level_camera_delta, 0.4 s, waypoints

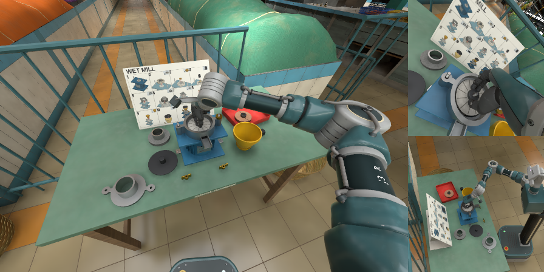R -22 406 451, 0 100 0, -30 0 95, 24, tips 15 26 124, 24 64 125, 6 65 125, -10 43 56, -22 42 51. Base. Head -3 47. Camera 569, 0 74 67, 100 0 0

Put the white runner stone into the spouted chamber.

R500504500500500500486t500504499i499498499m500498499r500500500l500500500 B500500500 E500500
